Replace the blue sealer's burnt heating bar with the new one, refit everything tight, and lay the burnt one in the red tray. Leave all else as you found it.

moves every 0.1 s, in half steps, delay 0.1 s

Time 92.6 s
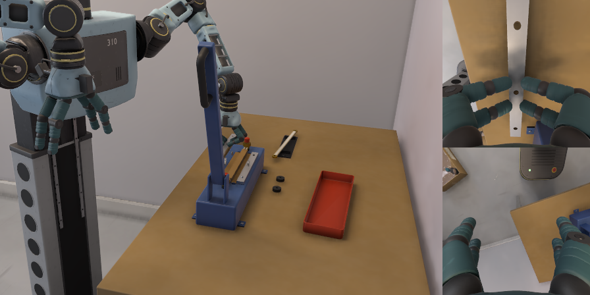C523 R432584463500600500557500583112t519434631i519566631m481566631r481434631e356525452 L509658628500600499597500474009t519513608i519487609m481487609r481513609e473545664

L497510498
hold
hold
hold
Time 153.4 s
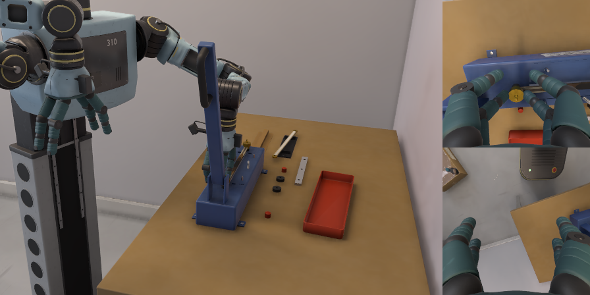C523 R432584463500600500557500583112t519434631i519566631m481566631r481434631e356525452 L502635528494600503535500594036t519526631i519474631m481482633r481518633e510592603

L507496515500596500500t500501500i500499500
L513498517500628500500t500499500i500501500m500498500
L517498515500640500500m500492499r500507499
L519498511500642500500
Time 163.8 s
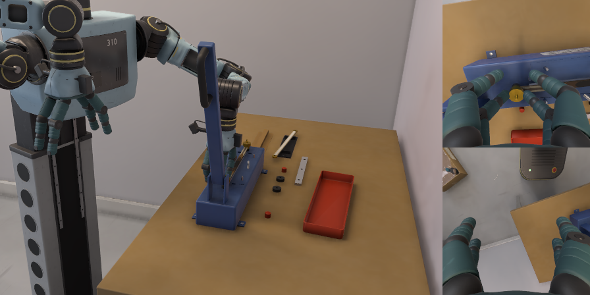C523 R432584462500600500557500582112t519434631i519566631m481566631r481434631e356525452 L502635528494600503536500593035t519526631i519474631m481483633r481518633e510592602

hold
L498496503m500503499r500497499
L498498503500508500500m500501500r500499500
L501498508500548500500t500501500i500499500m500499500r500501500
L507498515500594500500t500504500i500496500m500498500r500503500
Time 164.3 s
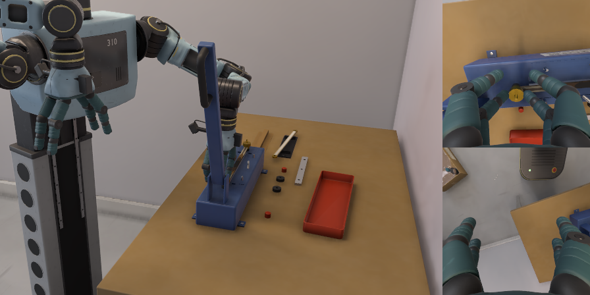C523 R432584463500600500557500583112t519434631i519566631m481566631r481434631e356525452 L502635529494600503538500593035t519526631i519474631m481481633r481519633e510592602

L513498517498628499500t500502500i500498500m500497499
L517500515500640500500t500499500i500501500
L519500511500642500500m500492499r500507499
L520498507500644500500m500494499r500506499
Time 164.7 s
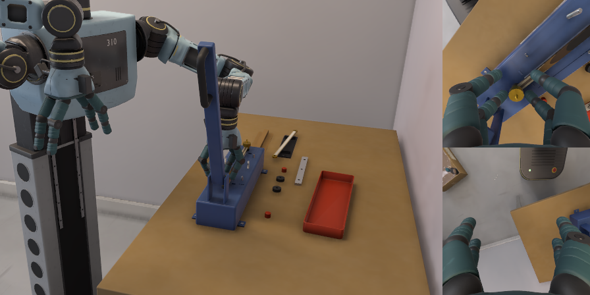C523 R432584463500600500557500582112t519434631i519566631m481566631r481434631e356525452 L504635531497600506590500543038t519527631i519473631m481479632r481522633e512589603

L519498501500644500500t500499500m500496499r500504499
L520498497500644500500m500499499r500501499
L519500494500642500500r500499499
L517498490498642499500m500501500
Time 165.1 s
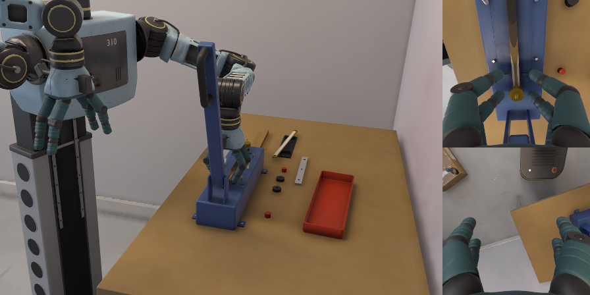C523 R432584463500600500557500582112t519434631i519566631m481566631r481434631e356525452 L508635531502600506591500458036t519526631i519474631m481474631r481526632e513585604

L512500487498644499500
L507500483498644499500
L504500481500644500500
L501502481500636500500
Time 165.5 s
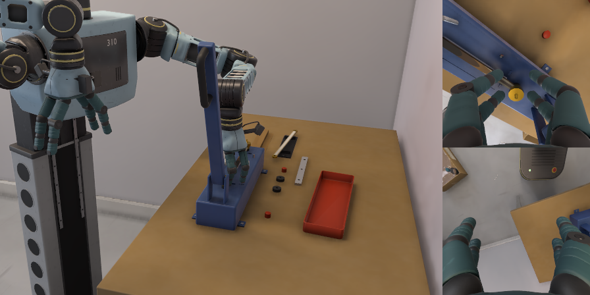C523 R432584463500600500557500582112t519434631i519566631m481566631r481434631e356525452 L510635528506600502526500404036t519526631i519474631m481474631r481525631e514581603

L499502487498594499500
L499502494498548499500
hold
hold
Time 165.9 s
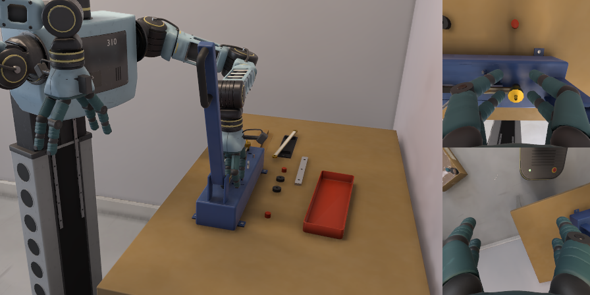C523 R432584463500600500557500582112t519434631i519566631m481566631r481434631e356525452 L510635526507600498474500403036t519526631i519474631m481475631r481525631e515580603

hold
Lm500507500r500491500
Lm500512500r500489500
Lr500490500
Lm500508500r500493500
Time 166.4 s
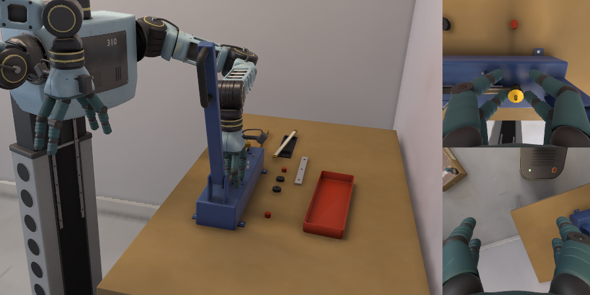C523 R432584463500600500557500582112t519434631i519566631m481566631r481434631e356525452 L510635526507600498474500403036t519526631i519474631m481481632r481519632e515580603

Lm500511498r500490499
Lm500516496r500486497
Lm500518494r500484495
Lm500518493r500482493
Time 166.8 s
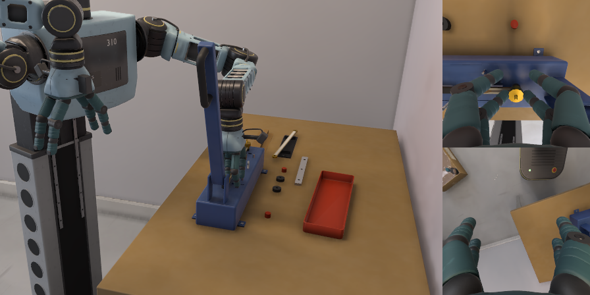C523 R432584463500600500557500583112t519434631i519566631m481566631r481434631e356525452 L510635526507600498474500403036t519526631i519474631m481482633r481518633e515580603

hold
Lm500518493r500482493
hold
hold
L499500509500452500500
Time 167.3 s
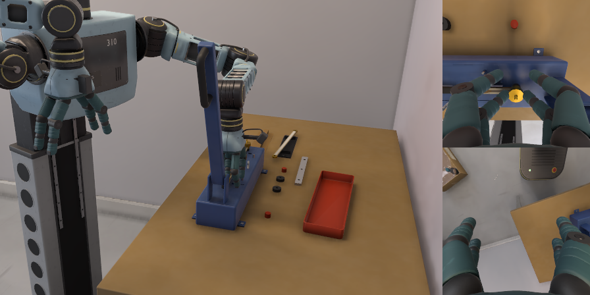C523 R432584463500600500557500582112t519434631i519566631m481566631r481434631e356525452 L510635526506600498474500403036t519526631i519474631m481482633r481517633e515580603

L500500517500404500500
L496500522500368500500
L492500524500358500500
L487500521500358500500e496512502
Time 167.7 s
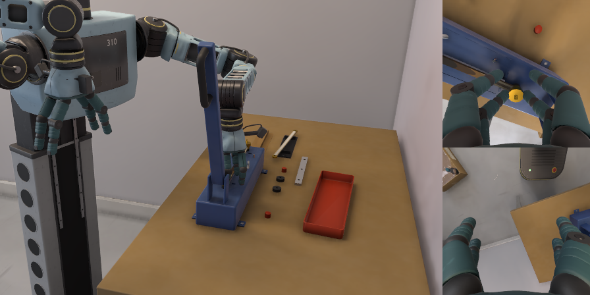C523 R432584463500600500557500582112t519434631i519566631m481566631r481434631e356525452 L510635528506600502529500404036t519526631i519474631m481482633r481517633e515581603

L484500518500358500500
L481500516502356501500
L479500512502356501500
L476500505502356501500
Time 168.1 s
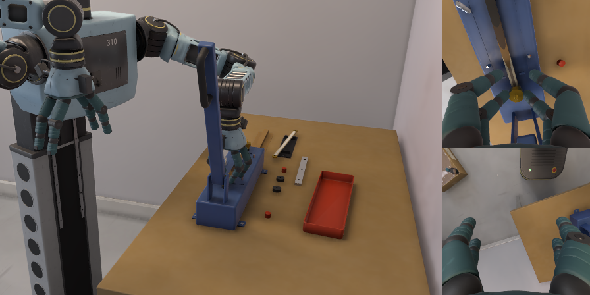C523 R432584463500600500557500583112t519434631i519566631m481566631r481434631e356525452 L508635531503600506592500461036t519526631i519474631m481483633r481518633e514584604

L476500502500358500500
L478500496500358500500
L480500493500356500500
L483500490502356501500
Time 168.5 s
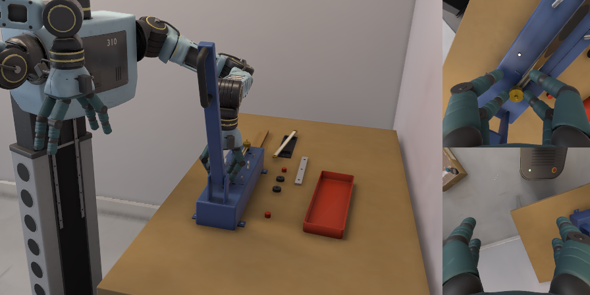C523 R432584463500600500557500582112t519434631i519566631m481566631r481434631e356525452 L504635531497600506590500545036t519526631i519474631m481483633r481518633e512588604

L485500487502364501500
L491496491500406500500
L495494496500452500500
L497494500
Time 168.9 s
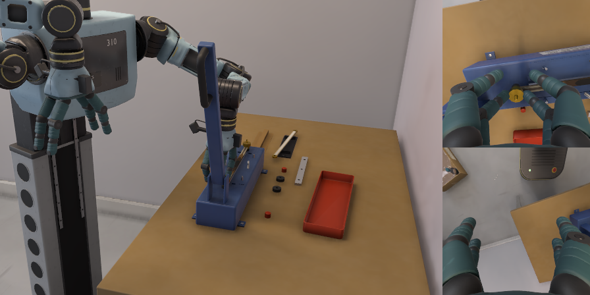C523 R432584462500600500557500582112t519434631i519566631m481566631r481434631e356525452 L502635529494600503538499593036t519526631i519474631m481483633r481518633e510592602

hold
hold
hold
Lm500502499r500498499
L500500503500508500500m500501500r500501500
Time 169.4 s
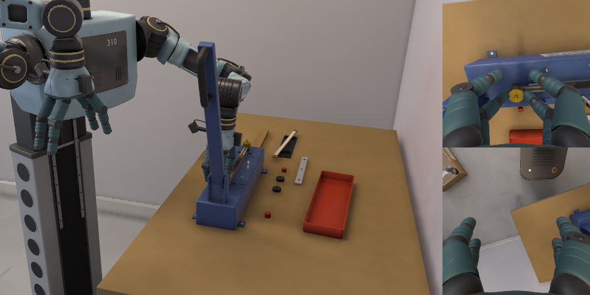C523 R432584463500600500557500583112t519434631i519566631m481566631r481434631e356525452 L501634529494600503535499594036t519526631i519474631m481483633r481518633e510592602

L504500508500548500500t500502500i500498500m500498500r500502500
L508500513500594500500t500503500i500497500m500497500r500503500
L513500517500626500500t500499500i500499500
L515500516500640500500t500499500i500501500m500496499r500503499
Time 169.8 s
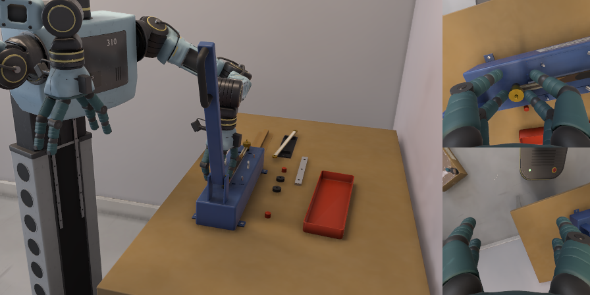C523 R432584463500600500557500583112t519434631i519566631m481566631r481434631e356525452 L502635529494600504557500582038t519527631i519473631m481480633r481521633e511591603

L519498511500642500500t500498500i500502500m500493499r500506499
L520498507500644500500m500495499r500505499
L519498501500644500500r500503499
L518500499500644500500m500500499r500500499
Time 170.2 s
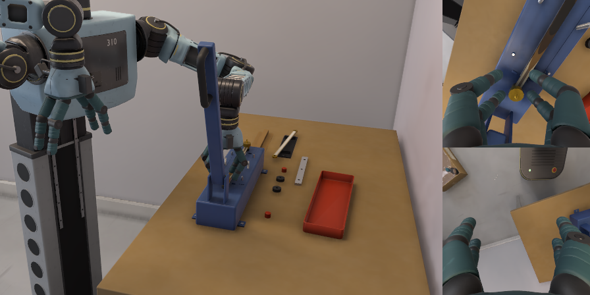C523 R432584463500600500557500582112t519434631i519566631m481566631r481434631e356525452 L505635531499600507599500511036t519526631i519474631m481474632r481526632e513587603

L518500493500642500500
L517498490500642500500
L513498485500642500500
L509500484498644499500
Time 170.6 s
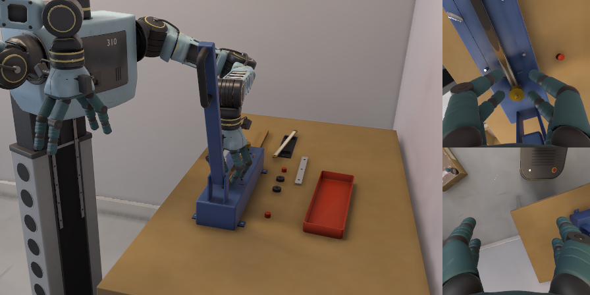C523 R432584463500600500557500582112t519434631i519566631m481566631r481434631e356525452 L509635530505600505573500431035t519526631i519474631m481474631r481526631e514583603

L504502481498644499500
L500502483498636499500
L499502487500594500500
L499500494500548500500
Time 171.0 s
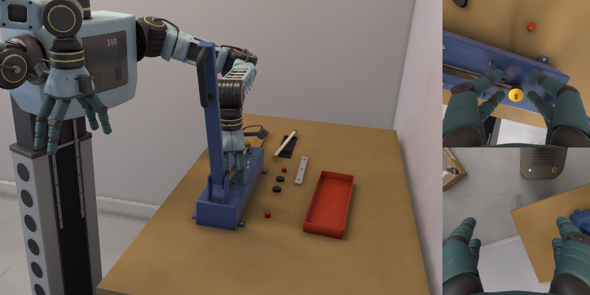C523 R432584463500600500557500582112t519434631i519566631m481566631r481434631e356525452 L510635527507600500495500400035t519526631i519474631m481474631r481526631e515580603

hold
L499498502
hold
Lm500507500r500493500
Lm500511500r500489500
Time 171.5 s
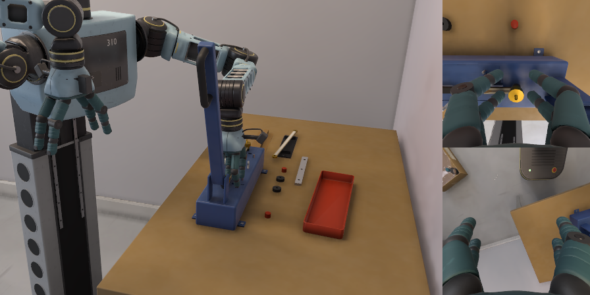C523 R432584463500600500557500582112t519434631i519566631m481566631r481434631e356525452 L510635526507600499474500403035t519526631i519474631m481474631r481526631e515580603

Lm500510500r500489500
hold
Lm500510499r500490499
Lm500512498r500486497
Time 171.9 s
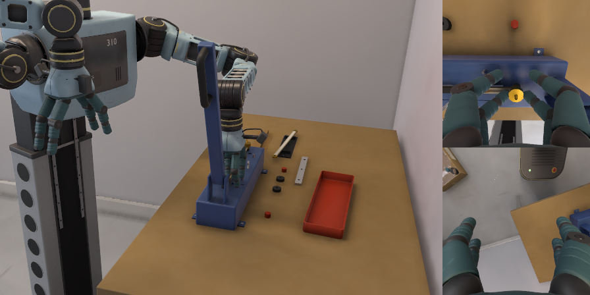C523 R432584463500600500557500582112t519434631i519566631m481566631r481434631e356525452 L510635526507600498474500403035t519526631i519474631m481481632r481519632e515580603

Lm500514498r500485496
Lm500516495r500482493
Lm500518493
Lm500518493
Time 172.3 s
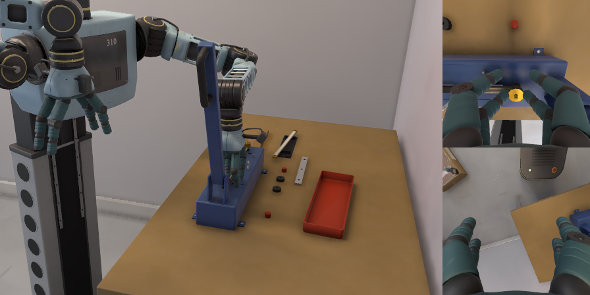C523 R432584463500600500557500582112t519434631i519566631m481566631r481434631e356525452 L510635526507600498474500403035t519526631i519474631m481482633r481518633e515580603

hold
hold
L499502509500452500500
L500502517498404499500
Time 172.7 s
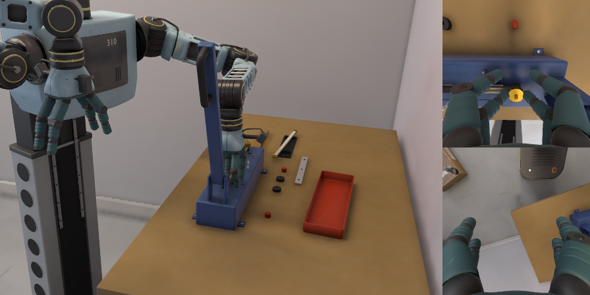C523 R432584463500600500557500582112t519434631i519566631m481566631r481434631e356525452 L510635526507600499475500403035t519526631i519474631m481482633r481517633e515580603

L496502522498368499500
L492502524500358500500
L489500522500356500500
L490500520500354500500m500506497r500493497e494516501
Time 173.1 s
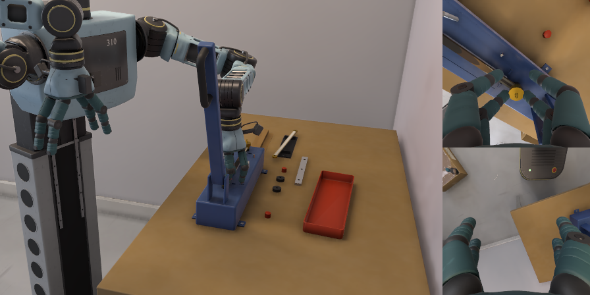C523 R432584463500600500557500582112t519434631i519566631m481566631r481434631e356525452 L509635528506600502538499408035t519526631i519474631m481483633r481518633e514582604

L489500519500354500500m500506496r500490495e494514501
L484500515500354500500r500489495
L479500509502356501500m500511495r500485494
L476500505502356501500m500515494r500482493
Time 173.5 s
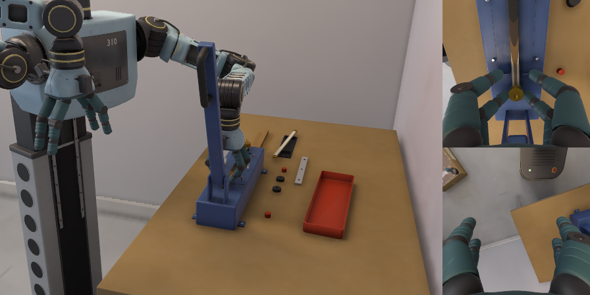C523 R432584462500600500557500582112t519434631i519566631m481566631r481434631e356525452 L507635531502600506598499481035t519526631i519474631m481482631r481518632e513585604

L477500498500356500500m500517494r500483494
L478498493500356500500
L481500489500356500500m500507499r500493499
L487500483500364500500m500511499r500491499
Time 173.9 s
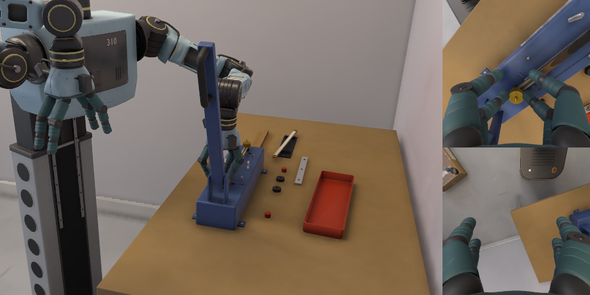C523 R432584463500600500556500583112t519434631i519566631m481566631r481434631e356525452 L503635531496600506578499563035t519526631i519474631m481482631r481517632e511589604

L492496487499404502500m500512499r500487498
L495494496499450502500m500514497r500485496
L500494500m500517494r500482493
Lm500516494r500483494
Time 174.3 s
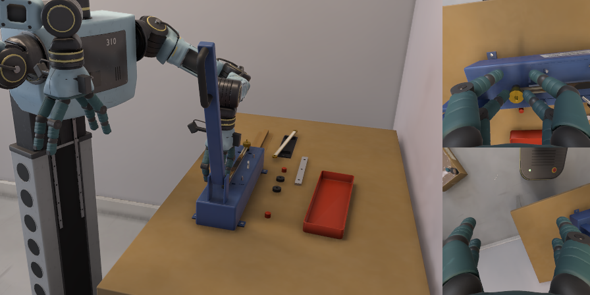C523 R432584463500600500557500582112t519434631i519566631m481566631r481434631e356525452 L501635529493600503536500593035t519526631i519474631m481483634r481517633e510593603

hold
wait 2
Lm500502499r500498499
L504500501500508497500m500499500r500499500
L505500506500544497500t500502500i500498500m500498500r500502500
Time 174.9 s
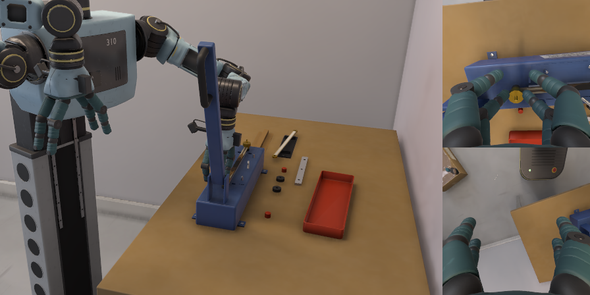C523 R432584463500600500557500582112t519434631i519566631m481566631r481434631e356525452 L501635529493600503535500594035t519526631i519474631m481482634r481518633e510593603

L509500511498586499500t500505500i500495500m500497500r500504500
L512498514500616500500t500502500i500498500r500503499
L515498513500626500500t500498500i500502500
L516498512500628500500m500492498r500508498
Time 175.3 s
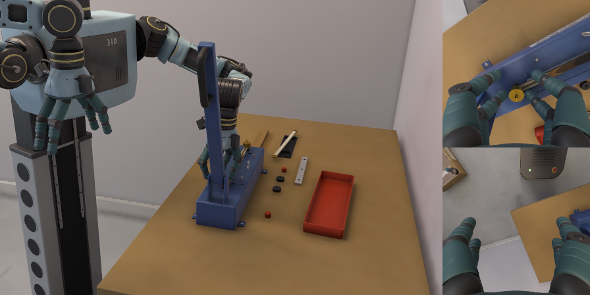C523 R432584463500600500557500583112t519434631i519566631m481566631r481434631e356525452 L503635530495600505576500565041t519529631i519471631m481479634r481521633e511590603

L517498510500628500500m500494498r500506499
L516500505500628500500m500496498r500504499
L517500500500628500500m500500499r500500499
L518500496498630499500
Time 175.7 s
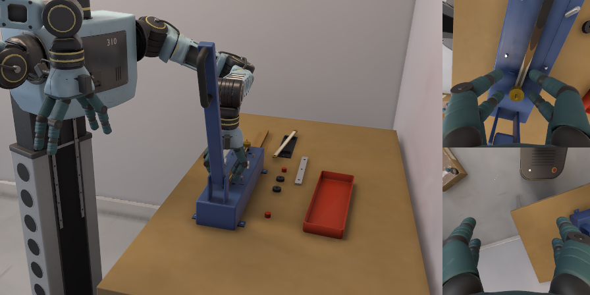C523 R432584463500600500557500583112t519434631i519566631m481566631r481434631e356525452 L506635531500600507600500493035t519526631i519474631m481473632r481527632e513586604

L516500495498630499500
L514500491498628499500
L511502488501622498500
L506502492501586498500
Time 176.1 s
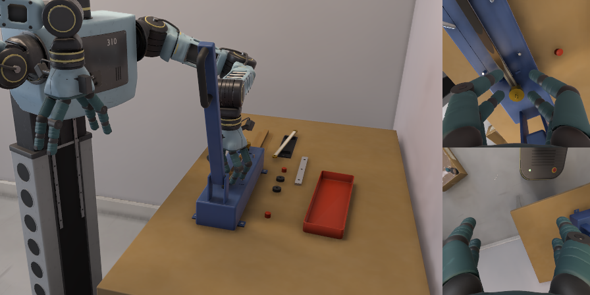C523 R432584463500600500557500582112t519434631i519566631m481566631r481434631e356525452 L509635530505600504566500425035t519526631i519474631m481474632r481526631e514583604

L502500497
hold
hold
hold
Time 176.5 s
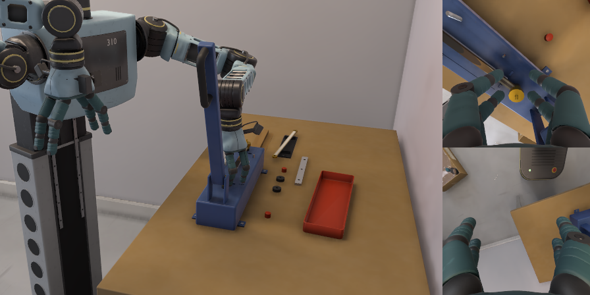C523 R432584463500600500557500582112t519434631i519566631m481566631r481434631e356525452 L510635529507600503542500409035t519526631i519474631m481474632r481526631e514582603

L499500502m500508500r500492500
Lm500512500r500489500
Lr500489500
Lr500492500
Lm500509498r500488499
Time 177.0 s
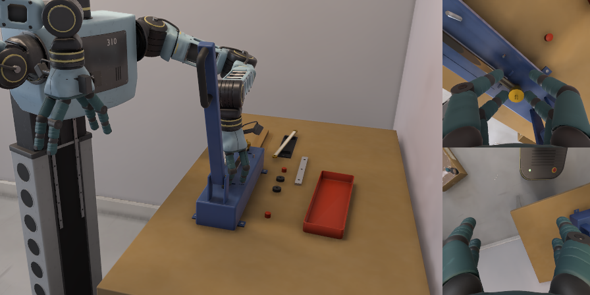C523 R432584463500600500557500582112t519434631i519566631m481566631r481434631e356525452 L510635529507600503542500409035t519526631i519474631m481481632r481519632e514582603

Lm500513496r500487498
Lm500517494r500485496
Lm500518493r500482493
hold
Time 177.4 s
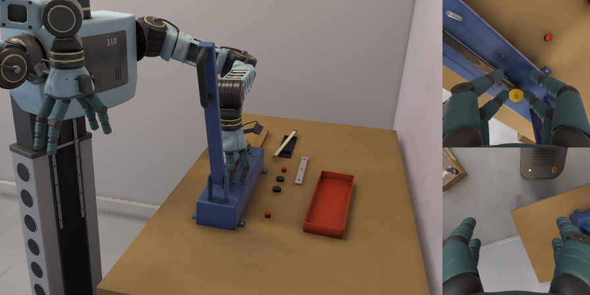C523 R432584463500600500557500582112t519434631i519566631m481566631r481434631e356525452 L510635529507600503542500409035t519526631i519474631m481482632r481518633e514582603

Lm500518493
hold
hold
L500500497499540502500
L501500491499578502500
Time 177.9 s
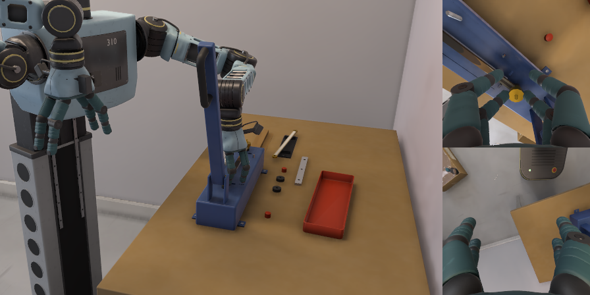C523 R432584463500600500557500582112t519434631i519566631m481566631r481434631e356525452 L510635529507600503541500409035t519526631i519474631m481482632r481518633e514582603

L502500487500606500500
L501500486498608499500
L497500490498576499500
L497500498500532500500
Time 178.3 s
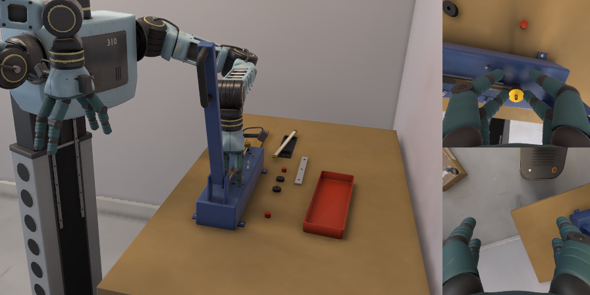C523 R432584463500600500557500583112t519434631i519566631m481566631r481434631e356525452 L510635526506600499484500401035t519526631i519474631m481482632r481518633e515580603

L500500507500464500500
L498500516500408500500
L496500522500372500500
L493500522500360500500
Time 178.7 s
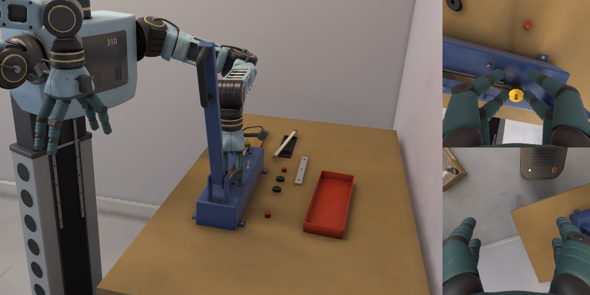C523 R432584463500600500557500582112t519434631i519566631m481566631r481434631e356525452 L510635527506600500498500400035t519526631i519474631m481483632r481518633e515580603

L489500522500356500500
L484500518500356500500e496514499
L482500514500356500500
L480500510502358501500
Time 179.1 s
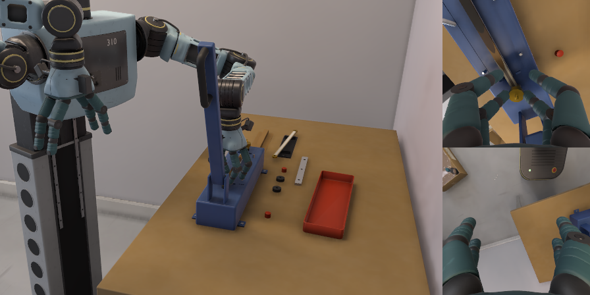C523 R432584463500600500557500582112t519434631i519566631m481566631r481434631e356525452 L509635530505600504575499433035t519526631i519474631m481483632r481518633e514584604

L478500506502358501500
L478500503502356501500
L478500496500356500500
L480500493500356500500
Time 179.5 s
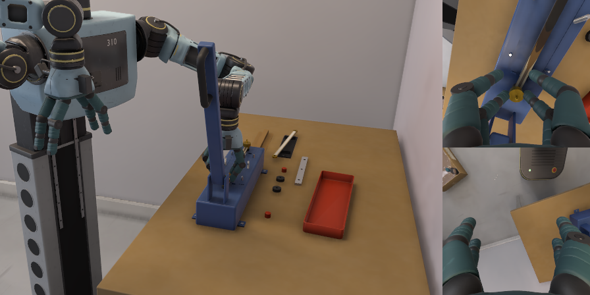C523 R432584463500600500557500582112t519434631i519566631m481566631r481434631e356525452 L505635531499600506597500525035t519526631i519474631m481483632r481518633e512587604

L481500489500358500500
L485500487500366500500
L490496490500406500500
L495494496499450502500
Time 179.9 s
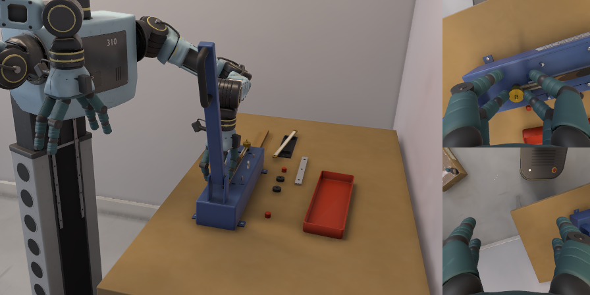C523 R432584463500600500557500583112t519434631i519566631m481566631r481434631e356525452 L502635529495600504554499584035t519526631i519474631m481483632r481518633e510592603

L497494500
hold
hold
hold
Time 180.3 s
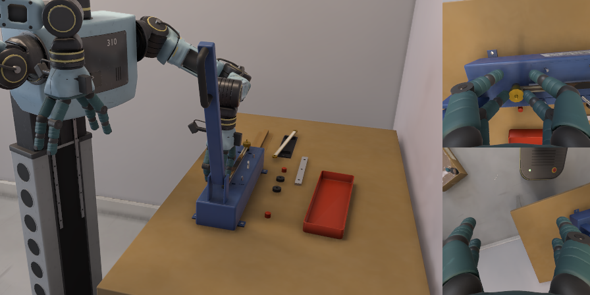C523 R432584463500600500557500583112t519434631i519566631m481566631r481434631e356525452 L501634528494600502534500594035t519526631i519474631m481483632r481518633e510593603

L498496503
L498492503
L498488503
L498486503
L498484503
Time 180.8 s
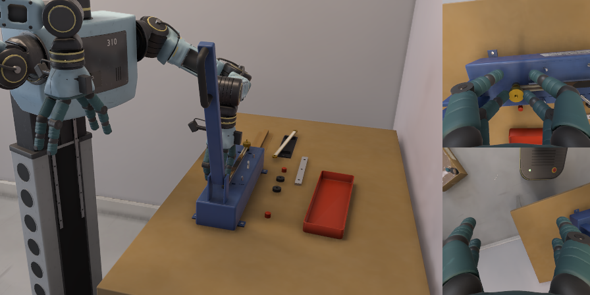C523 R432584462500600500557500582112t519434631i519566631m481566631r481434631e356525452 L501633528494600502535500594035t519526631i519474631m481483632r481518633e510592603

L499482502
L499480502
L499480502
L499478502
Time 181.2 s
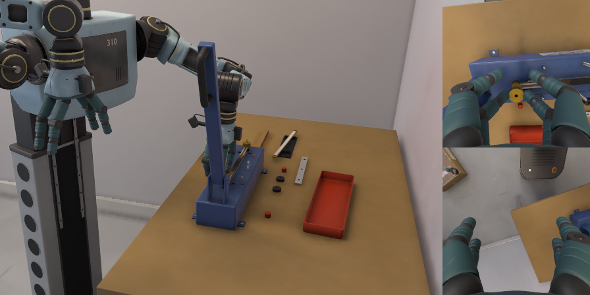C523 R432584463500600500557500583112t519434631i519566631m481566631r481434631e356525452 L501630529494600502535500594035t519526631i519474631m481483632r481518633e510591602

L500476503500504500500
L517476507500522500500
L537476514501546498500e516464509
L566480521501574498500e521448515
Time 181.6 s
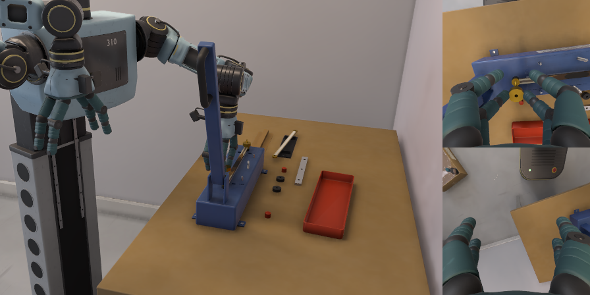C523 R432584462500600500557500582112t519434631i519566631m481566631r481434631e356525452 L503626529494600503541500591035t519526631i519474631m481483632r481518633e511590602

L587486527500596500500e523434522
L604496527500610500500e518442523
L609506528500618500500
L605526522500618500500
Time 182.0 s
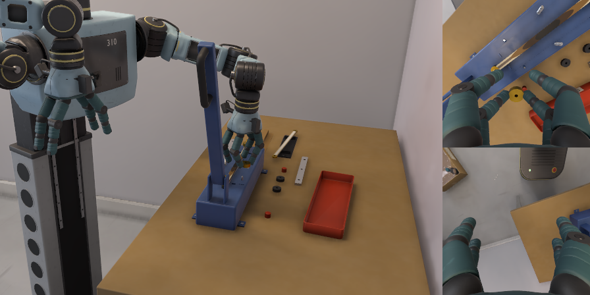C523 R432584463500600500557500582112t519434631i519566631m481566631r481434631e356525452 L518625533496600506584500554035t519526631i519474631m481483632r481518633e515580605

L597546519500614497500
L579570513500600497500
L562588510500580497500
L537602507500550497500
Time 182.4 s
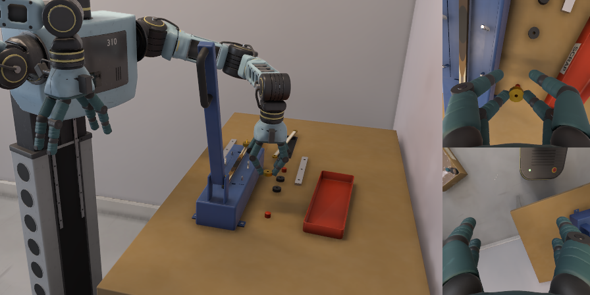C523 R432584463500600500557500582112t519434631i519566631m481566631r481434631e356525452 L535634536500600507600501491035t519526631i519474631m481483632r481518633e515578607

L516608505500526497500
L503596502
L497576500
L497550500
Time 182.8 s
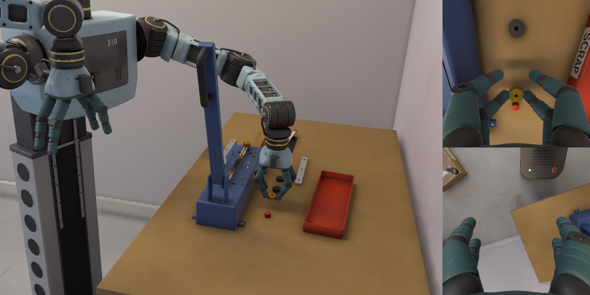C523 R432584463500600500557500583112t519434631i519566631m481566631r481434631e356525452 L539651537502600507597500474035t519526631i519474631m481483632r481518633e514583605

L497530500
hold
hold
Lm500506498r500493497
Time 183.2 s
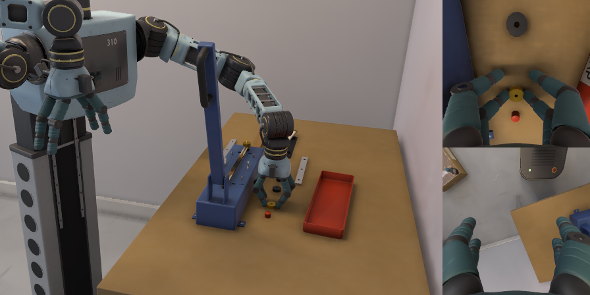C523 R432584463500600500557500583112t519434631i519566631m481566631r481434631e356525452 L539656537502600507597499474035t519526631i519474631m481483632r481518633e513586604

Lm500509497r500490496
Lm500513495r500488495
Lm500511496r500489496
Lm500504499r500496499
Lt500501500i500499500m500499500r500501500
